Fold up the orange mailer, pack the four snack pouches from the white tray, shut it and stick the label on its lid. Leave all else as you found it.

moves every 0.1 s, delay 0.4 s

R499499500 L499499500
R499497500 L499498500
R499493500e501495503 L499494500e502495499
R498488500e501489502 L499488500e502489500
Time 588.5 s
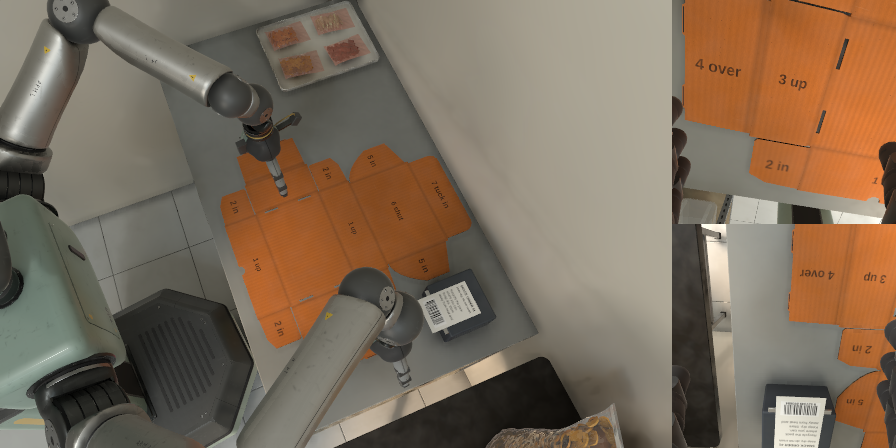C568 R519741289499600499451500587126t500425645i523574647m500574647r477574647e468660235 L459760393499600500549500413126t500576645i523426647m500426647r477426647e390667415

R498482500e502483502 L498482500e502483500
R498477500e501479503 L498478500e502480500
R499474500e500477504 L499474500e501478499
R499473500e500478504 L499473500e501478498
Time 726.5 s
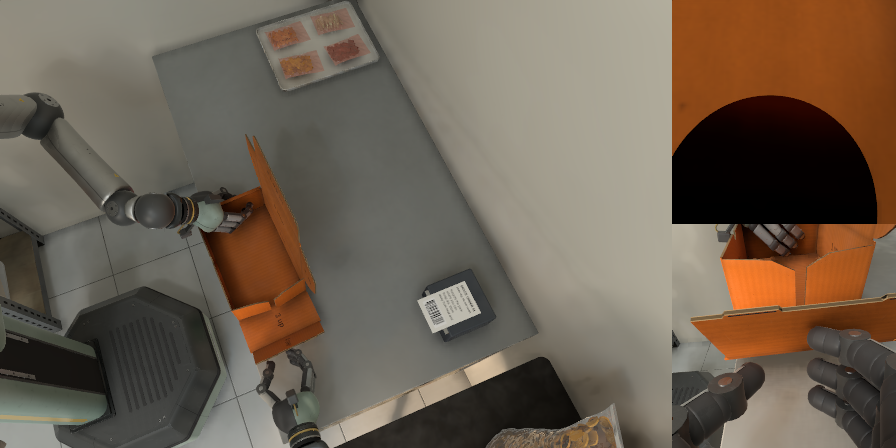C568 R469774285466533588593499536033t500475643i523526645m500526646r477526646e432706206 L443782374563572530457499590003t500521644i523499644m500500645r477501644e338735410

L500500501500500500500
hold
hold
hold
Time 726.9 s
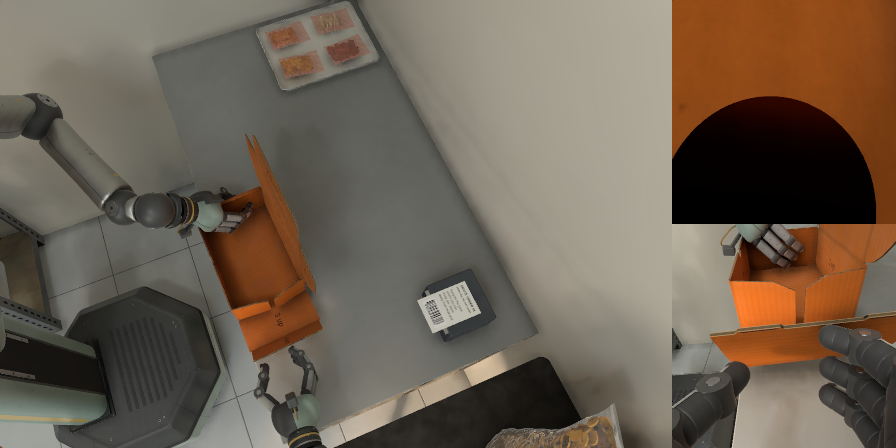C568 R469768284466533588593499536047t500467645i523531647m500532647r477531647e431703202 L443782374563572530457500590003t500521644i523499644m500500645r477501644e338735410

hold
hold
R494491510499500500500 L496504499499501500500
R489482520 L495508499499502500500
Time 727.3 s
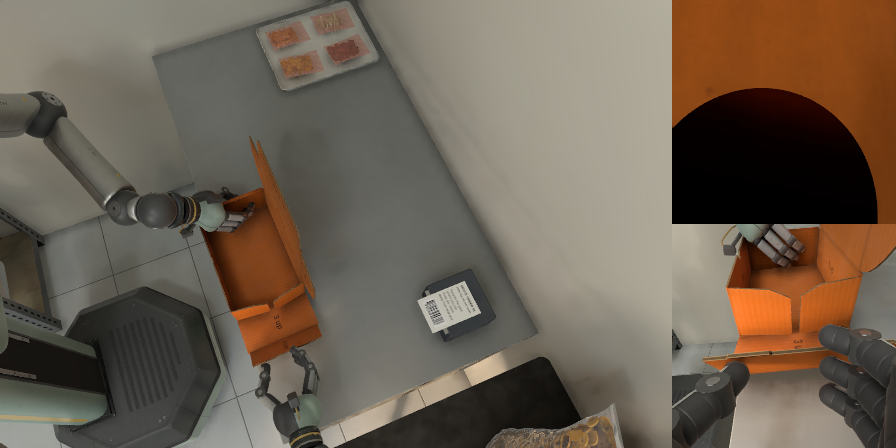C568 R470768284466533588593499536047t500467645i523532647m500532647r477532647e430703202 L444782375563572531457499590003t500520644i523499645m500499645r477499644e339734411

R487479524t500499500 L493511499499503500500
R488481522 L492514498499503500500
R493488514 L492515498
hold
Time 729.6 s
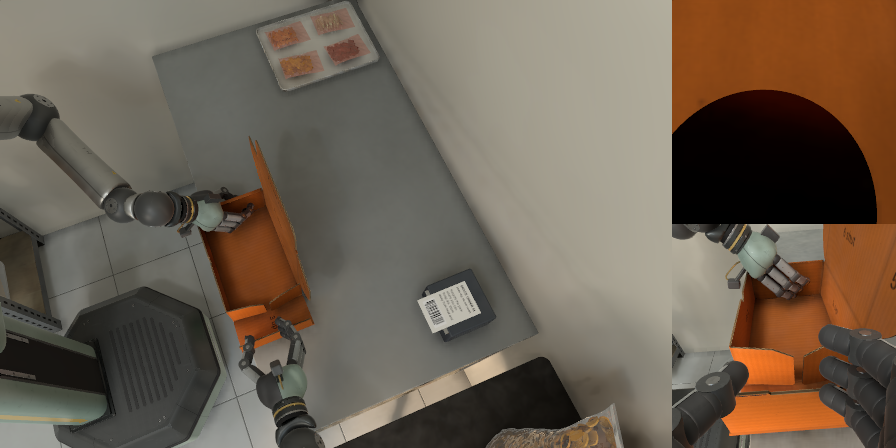C568 R463752297466535587593500536048t500466646i523532647m500532647r477532647e425703196 L443782374564571528459500591003t500520644i523499644m500499645r477499644e335736410

hold
R498501501
R496508500 L491515498499503501500
R493515499500501500500 L491515498499505501500
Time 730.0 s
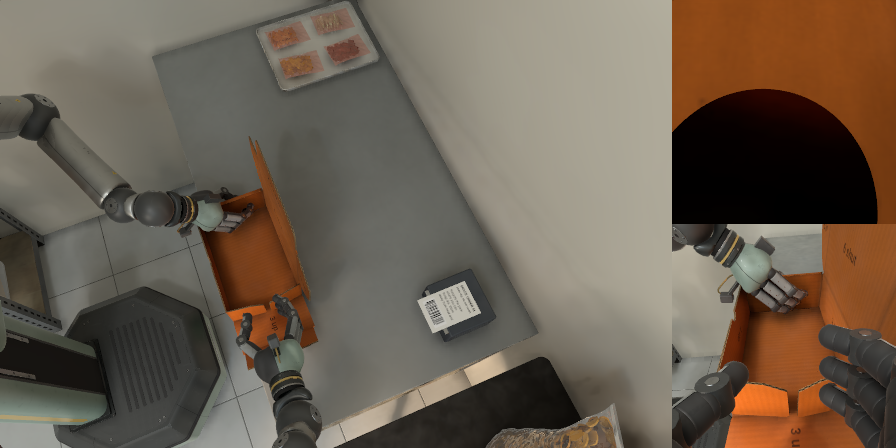C568 R462751306466535587593500537048t500466645i523532647m500532647r477532647e427707200 L443782374564571528459500591003t500520644i523499644m500499645r477499644e335736410

R492518499 L490515497499505500500
R492519499500501500500 L489515496500505500500
R492519500500501500500 L490515496500506501500
R492519499500501500500 L490515497499506501500
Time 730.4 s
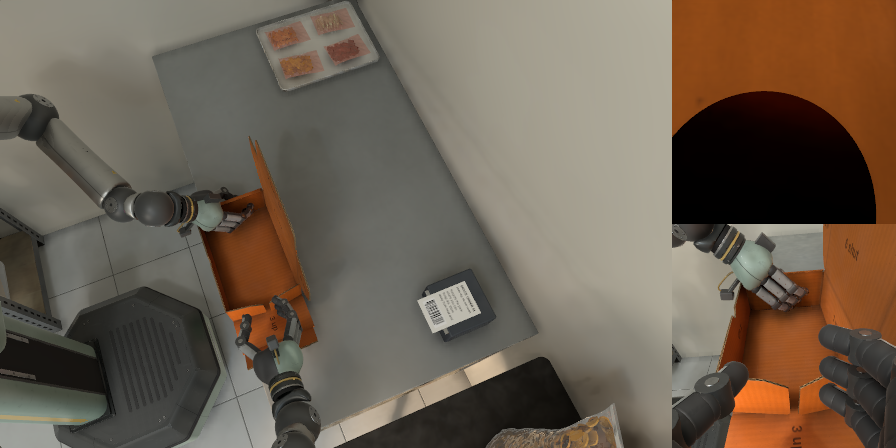C568 R461753306466535587593500536048t500466645i523532647m500532647r477532647e426707200 L443782374564571527460501592003t500520644i523499644m500499645r477499644e335736410

R495519500
R497522500 L492515498
R500523501
R500523501
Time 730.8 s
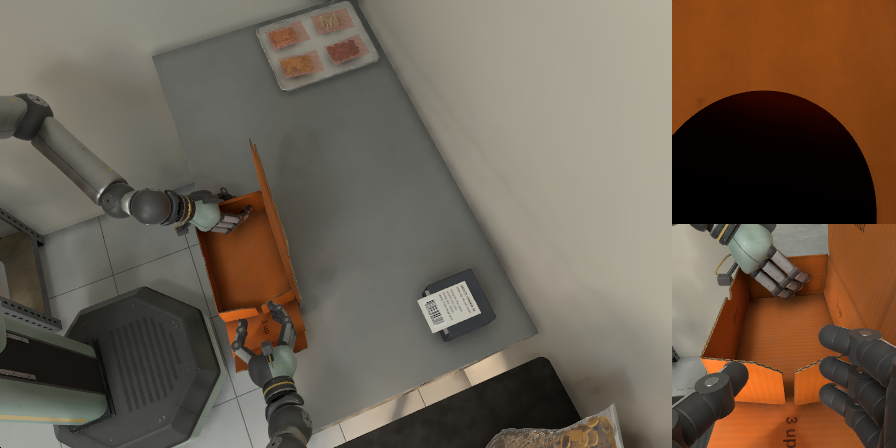C568 R458762305467534588594500535048t500466645i523532647m500532647r477532647e424710199 L442782373566571524465500594003t500520644i523499644m500499645r477499644e332736410

R500522501
R498521501
R499513500
hold
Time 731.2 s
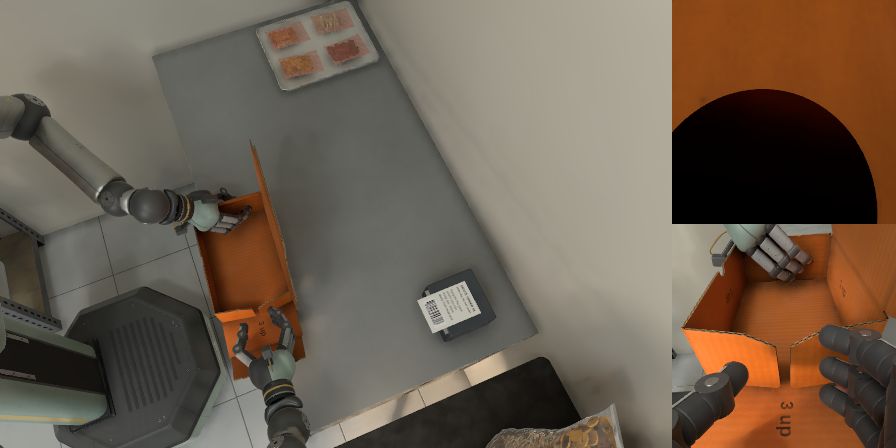C568 R457771305468534588594500535048t500466645i523532647m500532647r477532647e423713202 L442782373566571523466500594003t500520644i523499644m500499645r477499644e330736410

hold
hold
R492501510500502500500e494502496
R486502519500504500500t500498500i500502500m500502500r500502500
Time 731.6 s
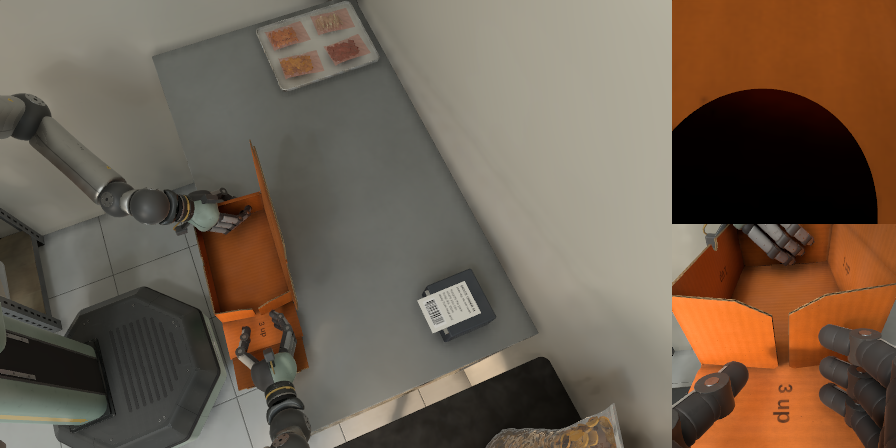C568 R457778305468534588594500535048t500466645i523532647m500532647r477532647e424716205 L442782373566571524466500594003t500520644i523499644m500499645r477499644e331736410

R486501522t500495500i500506500m500505500r500506500
R491499521t500498500i500502500m500502500r500502500
R494499519t500496500i500505500m500504500r500504500
R495500517t500492500i500508500m500506500r500506500
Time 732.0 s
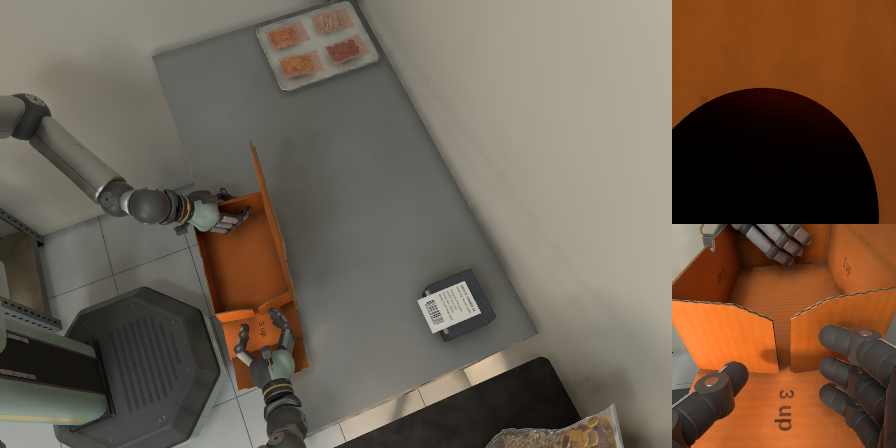C568 R455779308469534589594500533048t500466645i523532647m500532647r477532647e423716205 L442782373566571524466500594003t500520644i523500644m500499645r477499644e331736410

R496500515t500487500i500512500m500509500r500509500
R497500512t500483500i500516500m500511500r500511500
R497500510t500480499i500519499m500512500r500512500
R497500510t500479498i500520498m500512500r500512500
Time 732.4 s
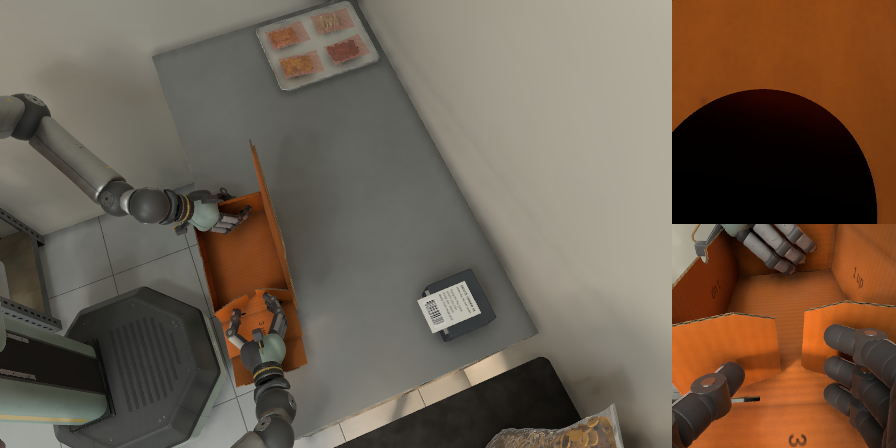C568 R452779316471534589595500531054t500463645i523536646m500535646r477535647e421719206 L442782373566571523466501594003t500520644i523499644m500499645r477499644e330736410

R497499509t500482498i500517498
R498499508t500487498
R498500508
R498500508t500497499i500502499
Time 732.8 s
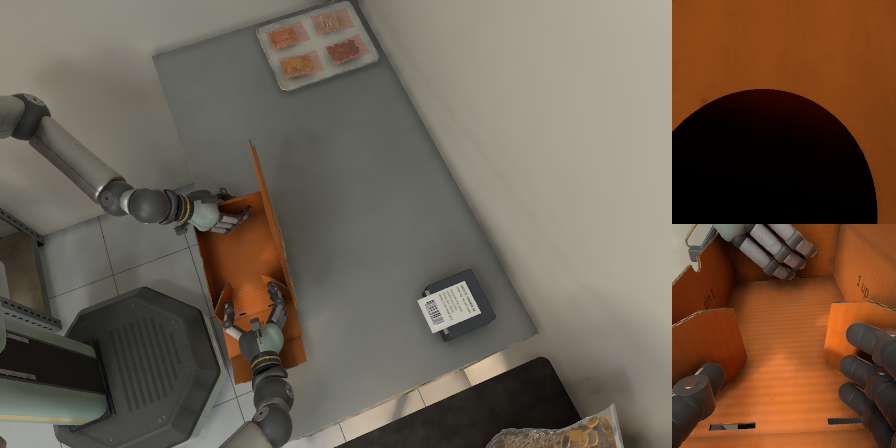C568 R450779320471534589595500531082t500448645i523552647m500548647r477548647e421721209 L442782373566571523466501594003t500520644i523499644m500499645r477499644e330736410

Rt500499500i500499500
Rt500504501i500500501
Rt500514502i500494502m500497500r500497500
Rt500522502i500490502m500493500r500493500
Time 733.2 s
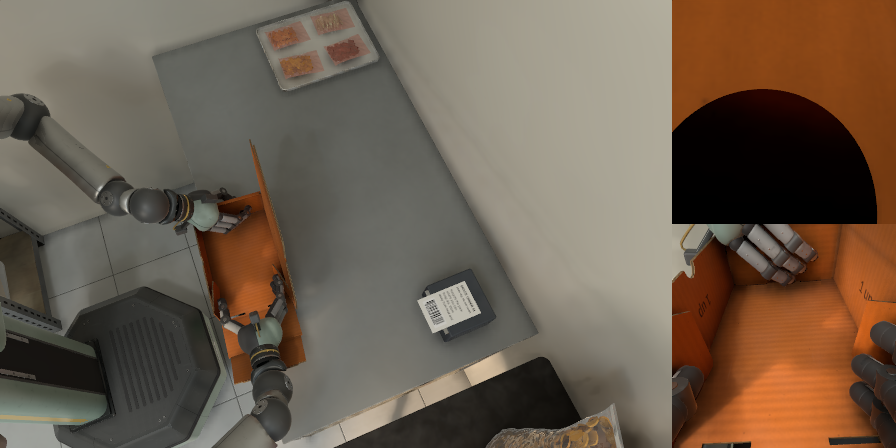C568 R450779324471534589595500531101t500435643i523564645m500554647r477554647e421723210 L442782373566571523466501594003t500520644i523499644m500499645r477499644e330736410

Rt500529500i500485502m500488500r500488500
Rt500525499i500487501m500489500r500489500
R498500500t500512500i500492501m500495501r500495501
R497500500t500498501i500497500m500502501r500502501
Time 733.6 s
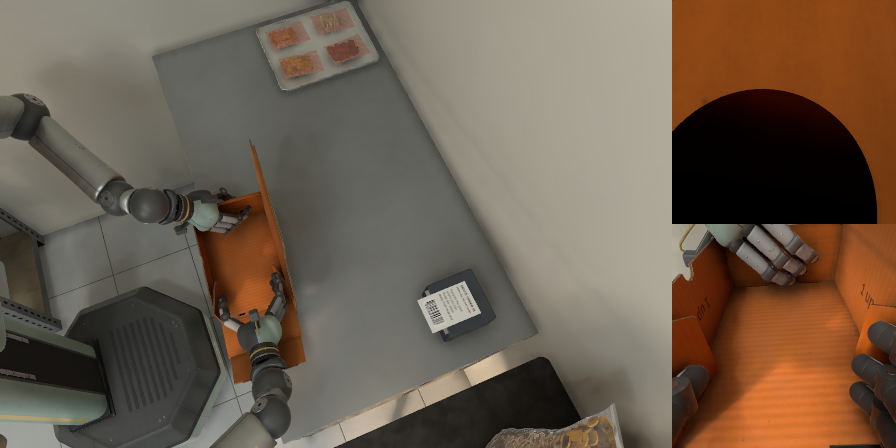C568 R450779324471534589595500531094t500442645i523561646m500553647r477553647e421723211 L442782373566571523466501594003t500520644i523499644m500499645r477499644e330736410

R497499499t500490501i500501499m500506500r500506500
R497499497t500489500i500503499m500506499r500506499
R502500489t500489499i500504499m500505499r500505499
R507500479t500488500i500506500m500505500r500505500
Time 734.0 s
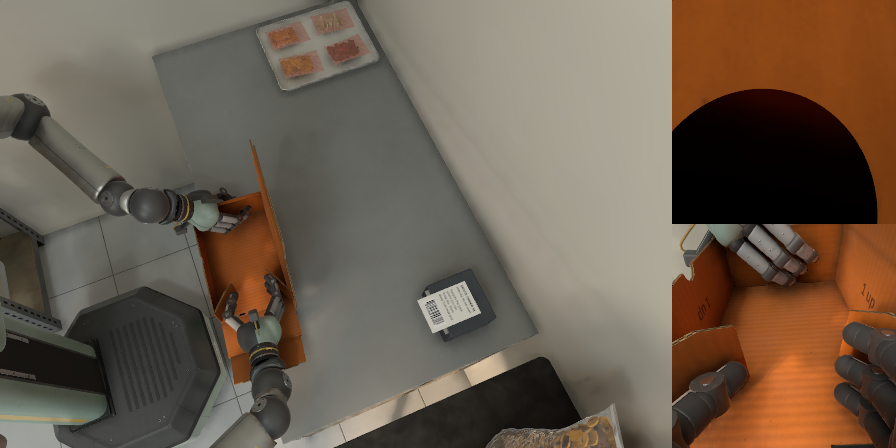C568 R449779324471534589595500531060t500466645i523547648m500543647r477543647e421723211 L442782373566571523466501594003t500520644i523499644m500499645r477499644e330736410

R510499473t500488500i500506500m500505500r500505500
R509498473t500490500i500505500
R510495470t500492499i500504500m500503500
R509493470t500496499i500502499
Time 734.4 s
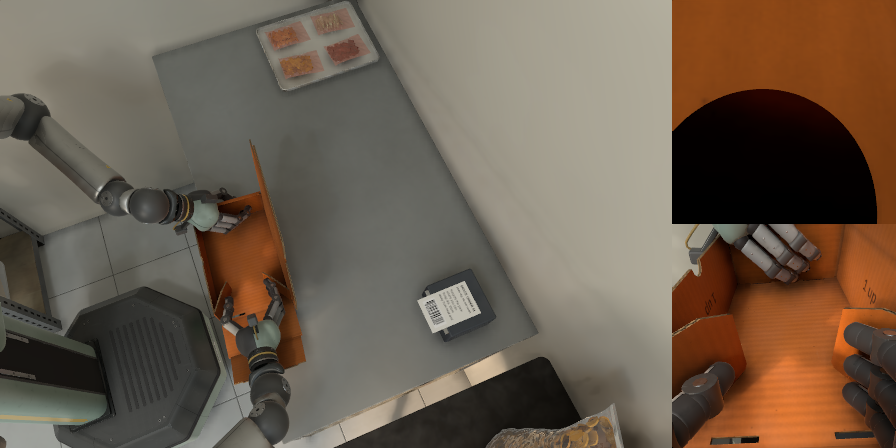C568 R450779321471534589595500531076t500455645i523548647m500549647r477549647e420722209 L442782373566571523466501594003t500520644i523499644m500499645r477499644e330736410

R505495480t500499500
hold
hold
hold
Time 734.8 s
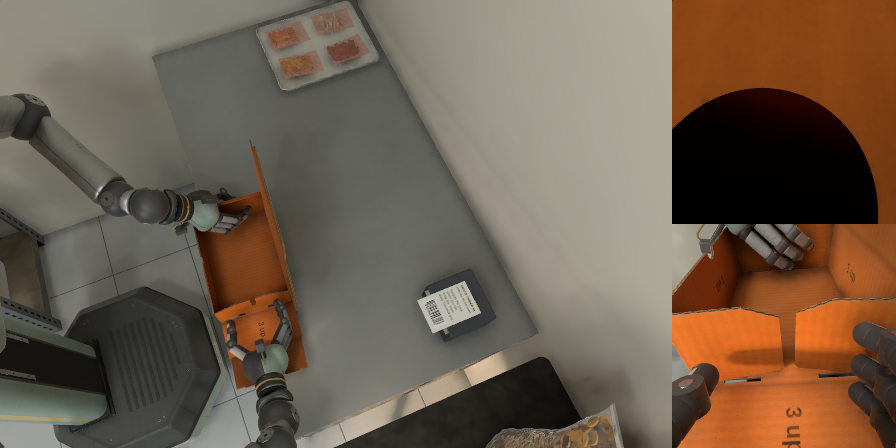C568 R454777308471534589595500531091t500445645i523554647m500553647r477553647e420718204 L442782373566571523466500594003t500520644i523499644m500499645r477499644e330736410

hold
hold
R500500501
hold
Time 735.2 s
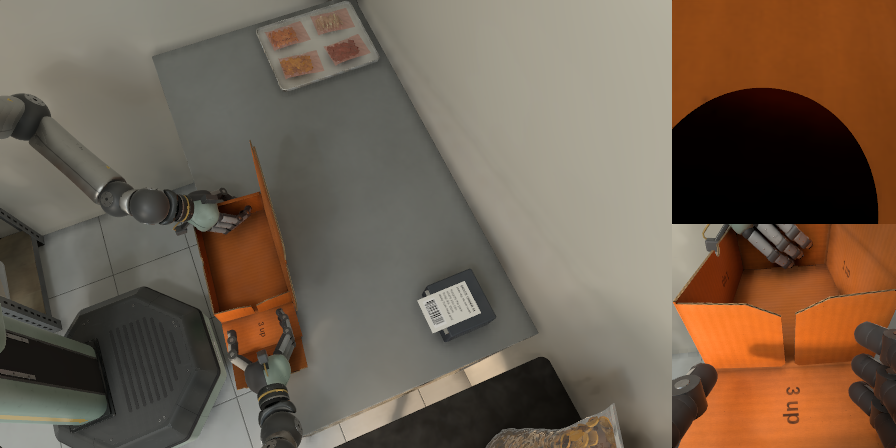C568 R455777304471534589595500531092t500444645i523554646m500554647r477553647e420715201 L442782373566571523466500594003t500520644i523500644m500499645r477499644e330736410

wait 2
R495487492500508501500t500504500i500495501m500497500r500497500
R491473484501516502500t500506500i500494501m500496500r500496500
R490465479502519501500e457476452
R490466480502519501500t500503500i500496500m500496500r500496500e462469457
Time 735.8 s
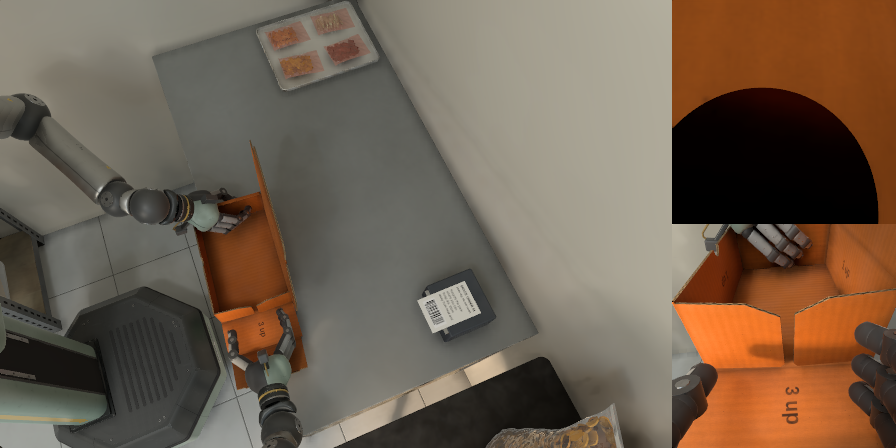C568 R455777304471534589595500531092t500444645i523554646m500554647r477553647e421715201 L442782373566571523466500594003t500520644i523500644m500499645r477499644e331736410

R489474482502519502500i500496500m500496500r500496500e467466464
R487484483503519502500t500501500m500496500e475462470
R485494484504519501500t500502500e480468478
R483502484504519501500t500499500i500500499m500500499r500500499
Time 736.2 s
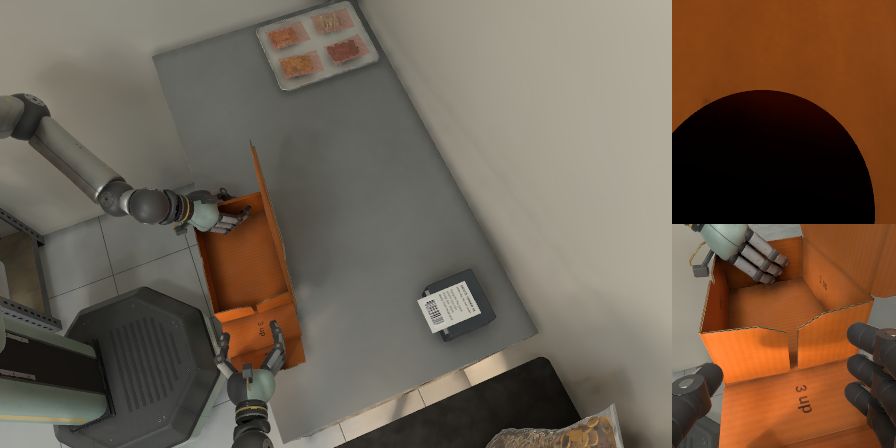C568 R452766297490533594600501510084t500449645i523549647m500551647r477550647e408710187 L442782373566571523466500594003t500520644i523499644m500499645r477499644e330736410

R481507484504519502500t500506500i500497500m500497500r500497500
R482508484504518502500t500501500i500500499m500499500r500499500
R482509484504518502500t500503500i500499500m500498500r500498500
R482509484504519501500i500501500m500501500r500501500
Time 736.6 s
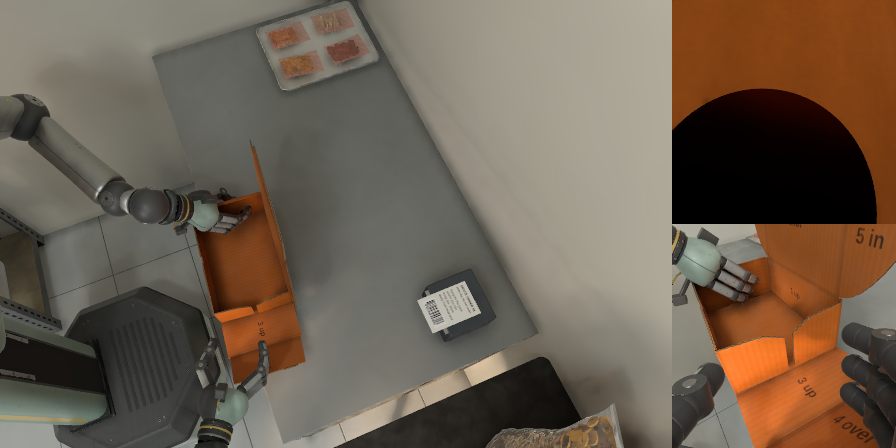C568 R447760290516529594598505482079t500450645i523546647m500547647r477547647e397695174 L442782373566571523466501594003t500520644i523500644m500499645r477499644e330736410

R482510485504519501500
R481509486504518502500m500501500r500501500
R482509486503518502500
R482510486503519502500
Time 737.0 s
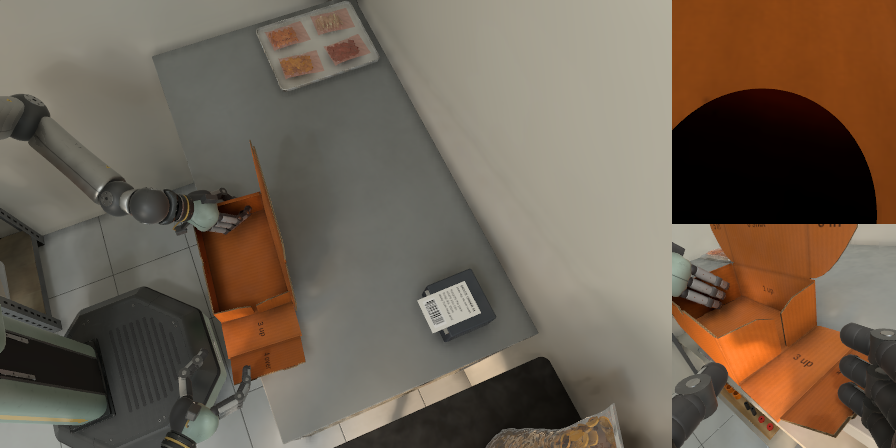C568 R441763282541525588589510456076t500452645i523545646m500545647r477545647e386693170 L442782373566571523466501594003t500520644i523500644m500499645r477499644e330736410

R483512489504519502500
R486514493505518502500e458522519
R489519498506517502500
R493524504507517502500
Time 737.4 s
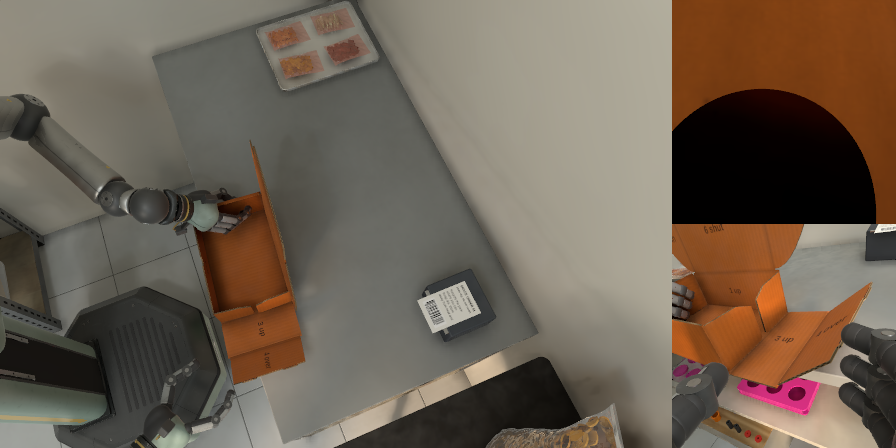C568 R434767275563522574573515434076t500452645i523546647m500546647r477546647e368698170 L442782373566571523466501594003t500520644i523500644m500499645r477499644e330736410

R496530510508517502500
R498533515508517502500
R499535516509517503500
R500534517509516503500
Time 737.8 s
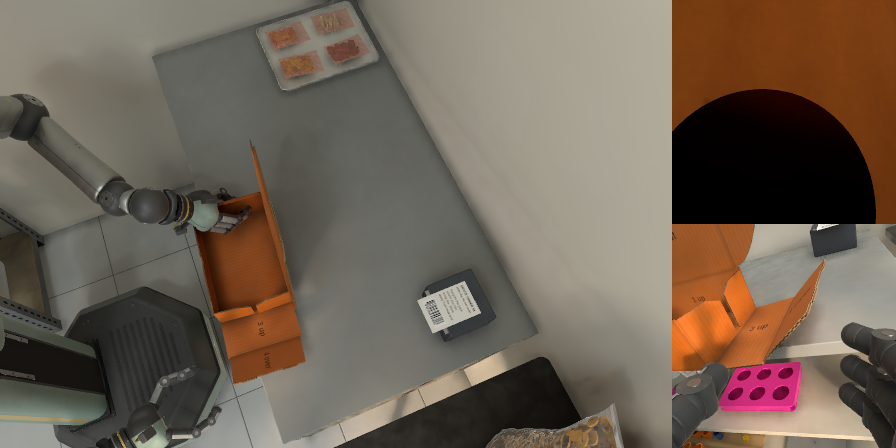C568 R429774272580519557553523418076t500452645i523546647m500546647r477546647e349708178 L442782373566571523466501594003t500520644i523500644m500499645r477499644e330736410

R500534517508516502500
R504531516508515502500
R519521515506510502500
R533510513502505501500
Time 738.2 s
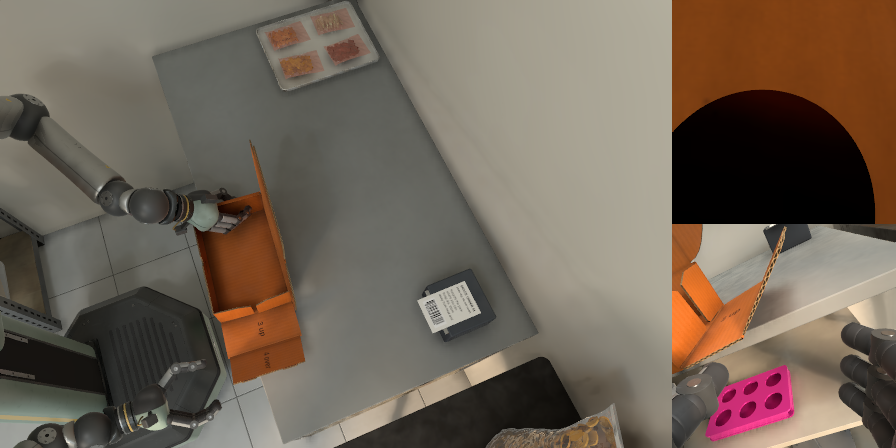C568 R429789277592516537529536412076t500452645i523546647m500546647r477546647e334725199 L442782373566571523466501594003t500520644i523499644m500499645r477499644e330736410

R527498506493500499500
R511490500486497498500
R503486497483495497500
R503484496482495497500
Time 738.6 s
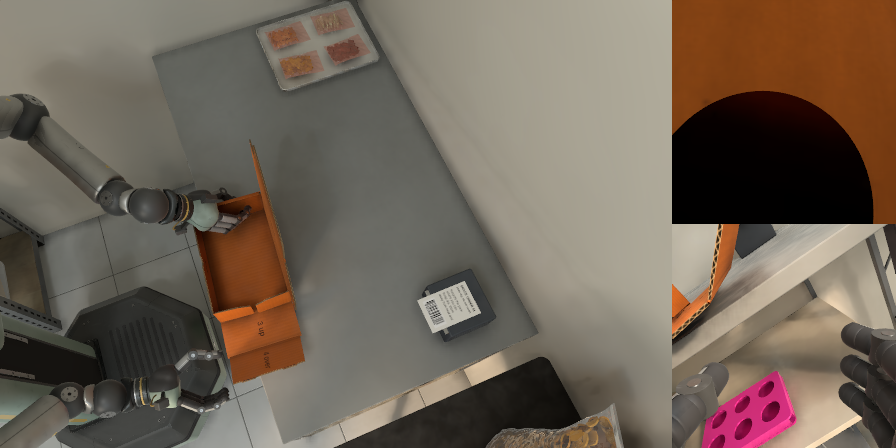C568 R434800283597515521512546412076t500452645i523546647m500546647r477546647e329737222 L442782373566571523467501594003t500520644i523499644m500499645r477499644e330736410

R504485498483495497500
R504484500483495496500
R503484501483494496500
R503484502483494497500
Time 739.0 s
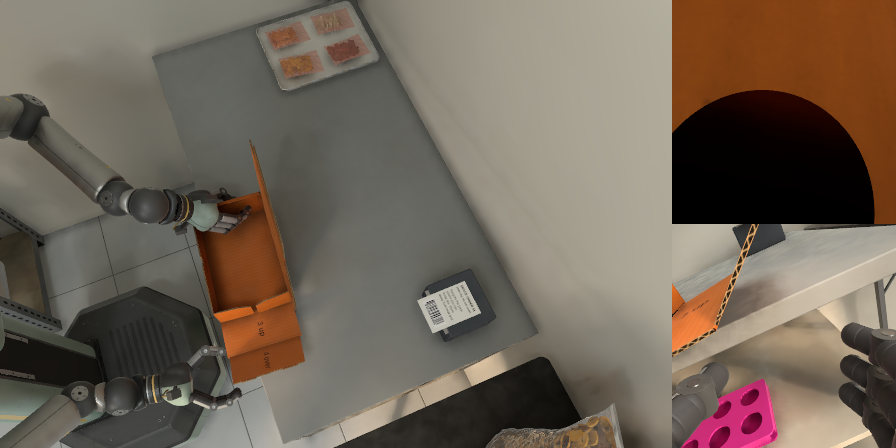C568 R440796283596515522518527405076t500452645i523546647m500546647r477546647e334738221 L442782373566571523467501594003t500520644i523499644m500499645r477499644e330736410

R503484503483494497500
R503484504483494497500
R504484504483494496500
R505484504484493496500t500500499
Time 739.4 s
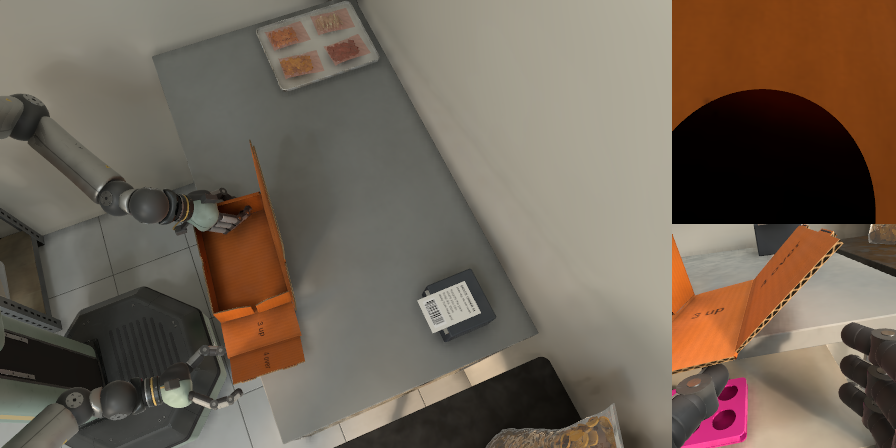C568 R441789283595516526526501404076t500452645i523546647m500546647r477546647e336736214 L442782373566571523466501594003t500520644i523499644m500499645r477499644e330736410

R508485506485491497500
R510487507486489497500t500499499
R511487508487488496500 L493515498
R511487508487488496500
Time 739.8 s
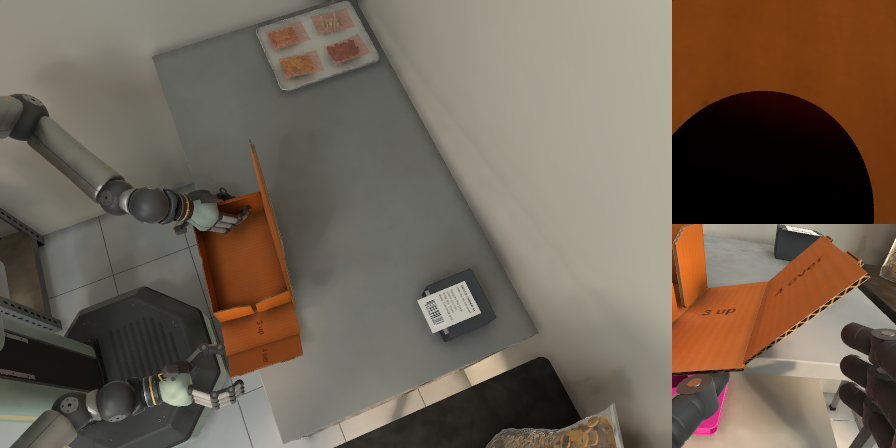C568 R442782285594518530534475409076t500453645i523546647m500546647r477546647e340734207 L442782373566571523467501594003t500520644i523499644m500499645r477499644e330736410

R512488509488488496500
R513489510489487496500
R513491511490487496500
R513491512490486495500t500501501e534491484
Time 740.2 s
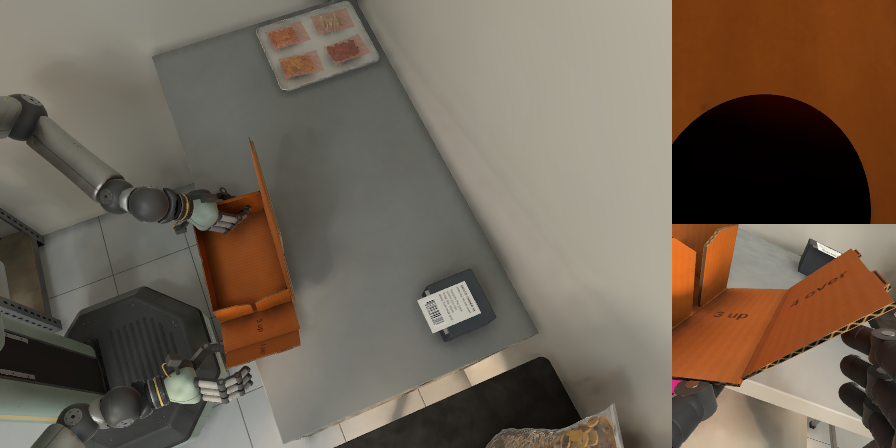C568 R446777288589521541546455424077t500452644i523546647m500546647r477546647e348732199 L441782373567571522467502594003t500520644i523499644m500499645r477499644e329736410

R513490513490486495500
R513491513490486495500t500500501i500501500m500501500r500501500
R513491513491486495500
R512492514491486494500
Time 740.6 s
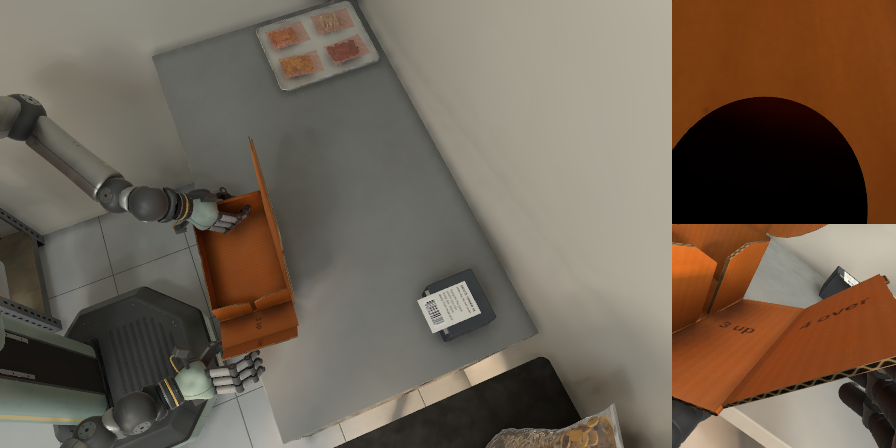C568 R451772293581523554555439443077t500451644i523546647m500546647r477546647e359728192 L441782373567571522467502594003t500520644i523499644m500499645r477500644e329736410

R511493515491486493500
R510495515491487492500
R509495515491487492500
R509495516491487492500t500502500
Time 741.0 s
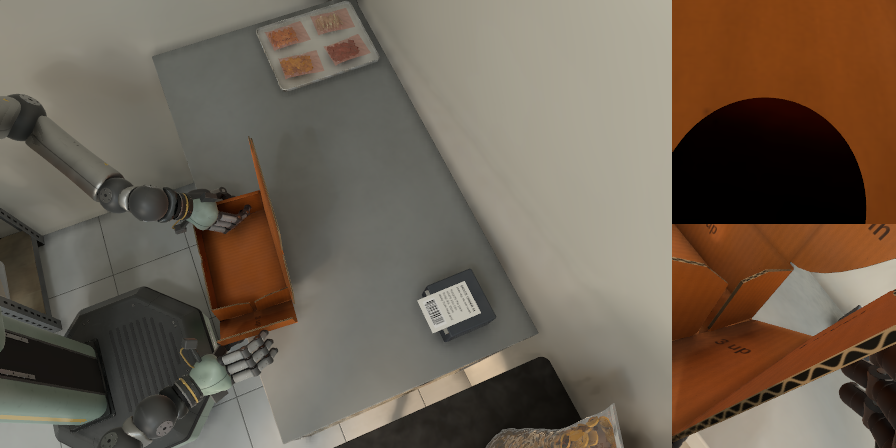C568 R456769299570525567560428465078t500450645i523547647m500547647r477546647e374724187 L441782373567571522467502594003t500520644i523499644m500499645r477500644e328736410

R507495515490487492500
R504497514490488492500
R502498514490488491500t500502500
R500498513491489491500t500502500
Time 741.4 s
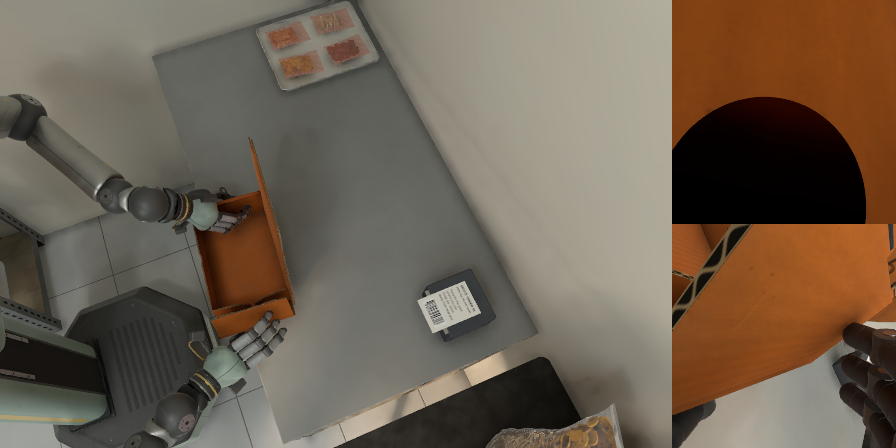C568 R460767305559527576554417488079t500450645i523547647m500547647r477546647e385721186 L441782373567571522467502594003t500520644i523499644m500499645r477500644e329736410

R499498508495493494500
R499499504t500502500
hold
hold
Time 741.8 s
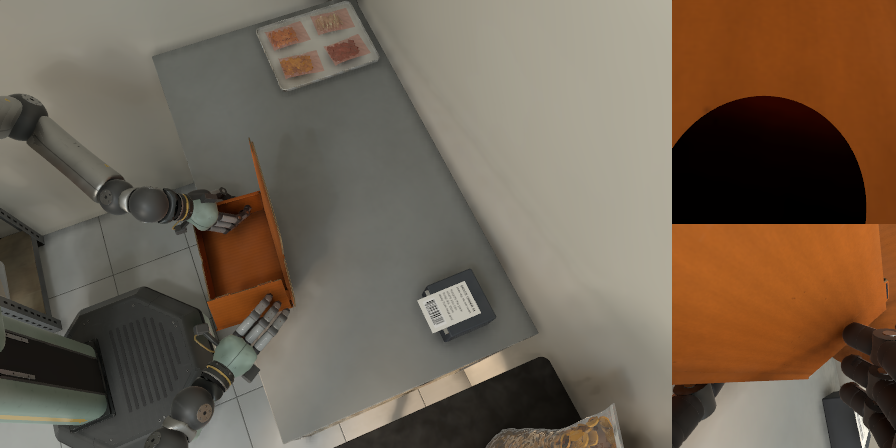C568 R461766311548532581543410510078t500451645i523547647m500547647r477547647e394719187 L441782373567571522467501594003t500520644i523499644m500499645r477499644e329736410

R496500504496498494500i500501500m500501500r500501500
R493500507492495487500t500501500
R491501509490495485500
R491501508489495485500r500501500
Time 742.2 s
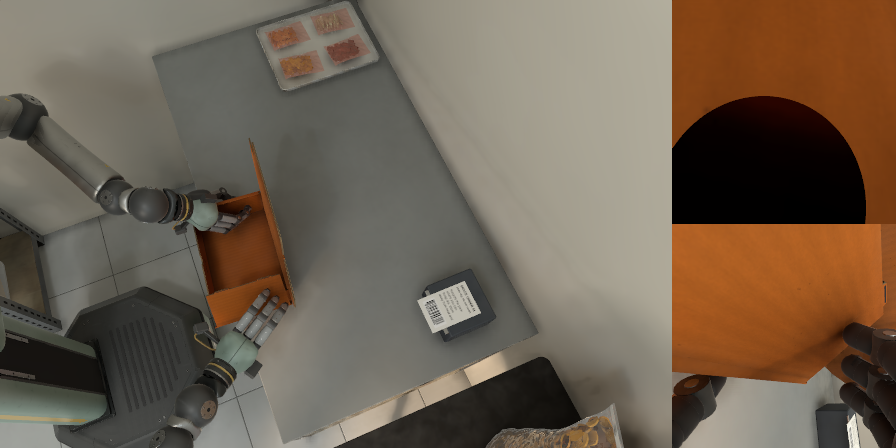C568 R461766312546533583539409514078t500451645i523547647m500547647r477547647e396719188 L441782373567571522467501594003t500520644i523499644m500499645r477499644e329736410

R491501508490494485500
R491501508490494485500
R491501508490495485500t500499500
R491501508489495485500t500502500m500498500r500498500
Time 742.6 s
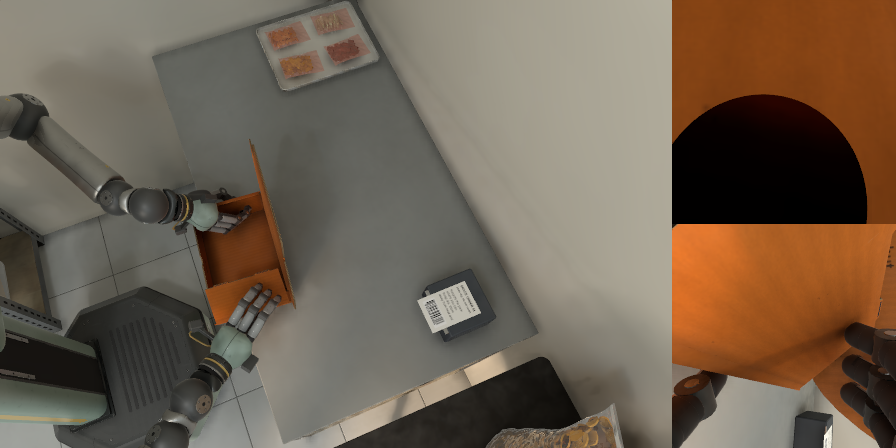C568 R458766314547534582521406527078t500451645i523548647m500547647r477547647e396719188 L441782373567571523467501594003t500520644i523499644m500499645r477499644e330736410

R492502508488495487500t500501500m500499500r500499500
R493504508486496489500t500506500i500497500m500497500r500497500
R496505507484498492500i500496500
R497506507482500494500
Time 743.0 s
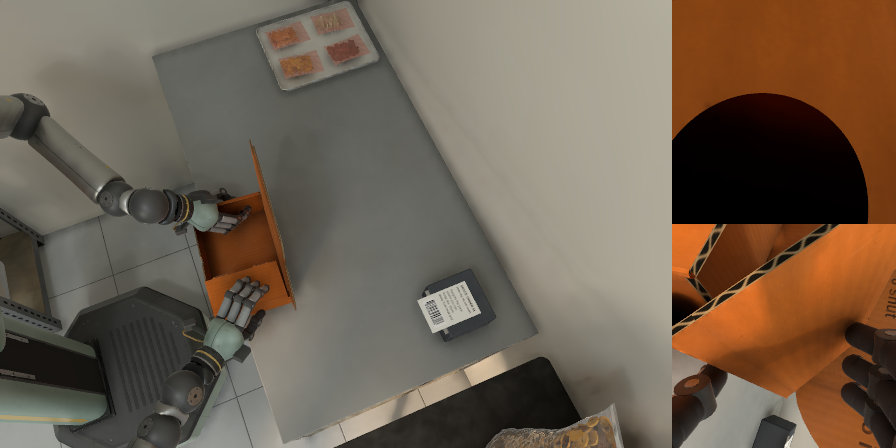C568 R455767317548535580496409542078t500451645i523548647m500547647r477547647e396721190 L442782373566571523467501594003t500520644i523499644m500499645r477499644e330736410

R498506506484500495500t500504500i500495500m500498500r500498500
R498506505487500496500t500504500i500494500m500496500r500496500
R499505503490500497500t500504500
R500503502493500498500t500505500i500495500m500496500r500496500
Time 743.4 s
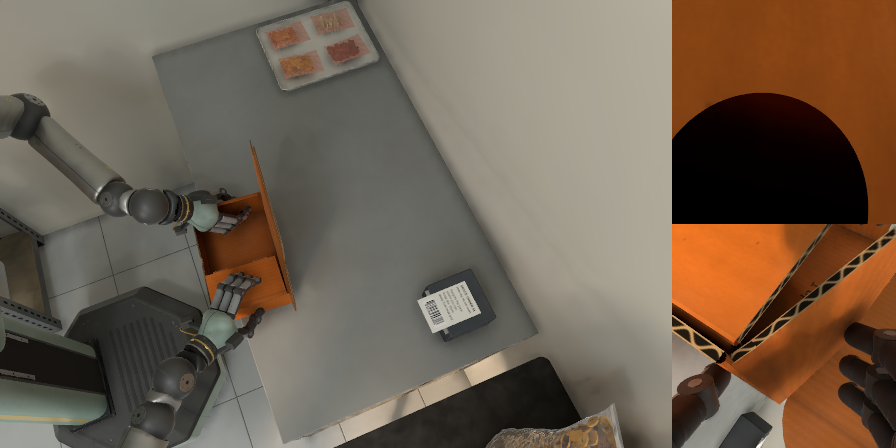C568 R453769320550544574481422560073t500455645i523547646m500545647r477545647e396724192 L442782373566571523466500594003t500520644i523500644m500499645r477499644e330736410

R500502501495500499500t500505500i500496500m500496500r500496500
R500502501495500499500t500505500i500495500m500496500r500496500
R500503502495500498500i500494500m500496500r500496500
R500503502495500498500t500504500i500493500
